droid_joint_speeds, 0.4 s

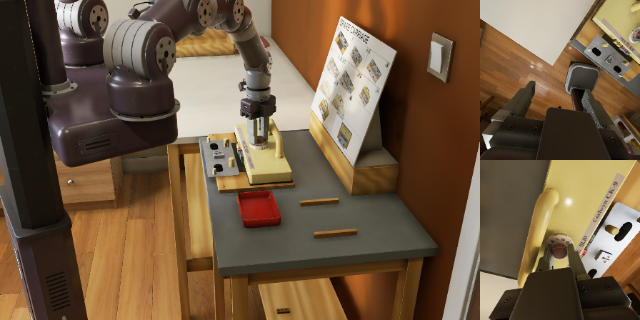R joints -33 74 13 51 0 42 115, 499 97 70, 0 0 -100, -99 -14 0, 31. L joints 32 5 34 107 0 34 -32, 335 361 279, 0 0 -100, 0 -100 0, 94. Torso joints 827. Base. Camera -260 -1066 688, 46 77 -45, 85 -52 -1

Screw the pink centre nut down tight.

[0.02, -0.02, 0.02, 0.01, 0.00, -0.01, -2.17, 0.67, 0.00, 0.00, 0.00, 0.00, 0.00, 0.00, 0.00, 0.00, 0.000, 0.000, 0.000, 0.000]
